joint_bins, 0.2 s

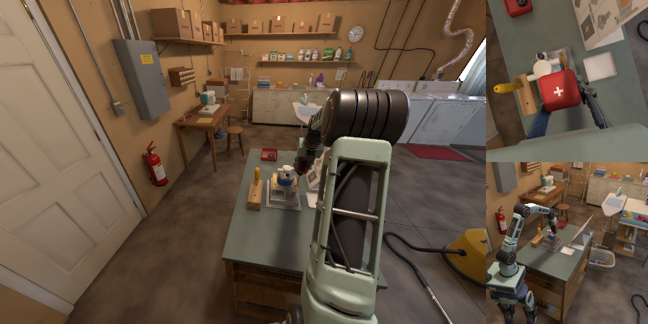R joints 21 31 -2 86 4 43 -9, 621 -244 260, 33 -11 -94, -30 -95 0, 41. Torso joints 446. Base. Camera 8 124 741, 82 -10 -56, -12 -99 0

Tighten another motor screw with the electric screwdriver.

128 129 128 131 129 124 127 59 128 128 128 128
